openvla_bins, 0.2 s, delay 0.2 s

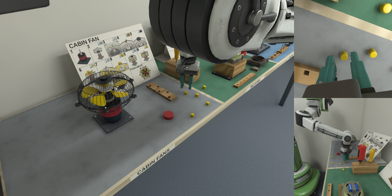R 187 -60 883, 6 80 59, 93 16 -32, 27. Base. Camera 531, -7 -81 -59

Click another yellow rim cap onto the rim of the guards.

129 136 134 128 128 128 73 128 128 128
